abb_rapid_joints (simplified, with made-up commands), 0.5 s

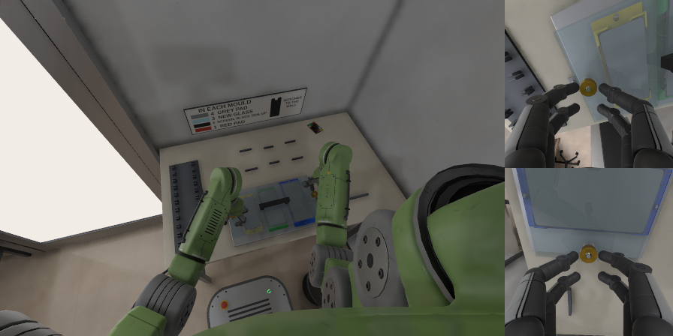R joints 26 -10 25 87 133 124 105, 401 -374 49, 1 -8 -100, 100 9 0, 28, tips 18 -22 146, 18 22 147, -18 22 146, -18 -22 147. L joints -35 -13 44 66 137 125 -121, 384 -16 49, -7 3 -100, -36 -93 0, 28, tips 18 22 146, 18 -22 147, -18 -22 147, -18 22 147. Torso joints 831. Base. Head -15 58. Camera 99 -19 838, 51 -14 -85, -26 -97 0
T_ROB_R: MoveAbsJ [26.1,-10.0,24.7,87.2,133.0,123.8,104.7], v10, fine, tool0;
T_ROB_R: g_MoveTo 28.4;
T_ROB_R: Set_thumb [18.5,-22.4,146.5];
T_ROB_R: Set_index [18.4,22.0,146.5];
T_ROB_R: Set_middle [-18.4,21.8,146.3];
T_ROB_R: Set_ring [-18.4,-21.8,146.6];
T_ROB_L: MoveAbsJ [-34.6,-12.8,43.7,65.7,136.7,125.3,-120.7], v10, fine, tool0;
T_ROB_L: g_MoveTo 27.9;
T_ROB_L: Set_thumb [18.4,21.7,146.4];
T_ROB_L: Set_index [18.4,-22.2,146.8];
T_ROB_L: Set_middle [-18.4,-21.8,146.9];
T_ROB_L: Set_ring [-18.4,21.5,146.6];
Set_torso [831.2];
Set_base [0.0,0.0,0.0];
Set_head [-14.9,57.9];

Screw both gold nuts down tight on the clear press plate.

T_ROB_R: MoveAbsJ [25.7,-10.7,25.9,87.0,134.1,123.0,92.3], v20, fine, tool0;
T_ROB_R: g_MoveTo 29.0;
T_ROB_R: Set_thumb [18.5,-21.6,146.5];
T_ROB_R: Set_index [18.4,21.4,146.5];
T_ROB_R: Set_middle [-18.4,21.9,146.3];
T_ROB_R: Set_ring [-18.4,-21.1,146.6];
T_ROB_L: g_MoveTo 27.6;
T_ROB_L: Set_thumb [18.4,21.9,146.4];
T_ROB_L: Set_index [18.4,-22.1,146.9];
T_ROB_L: Set_middle [-18.4,-21.8,147.0];
T_ROB_L: Set_ring [-18.4,21.1,146.8];
Set_base [0.1,0.0,0.0];
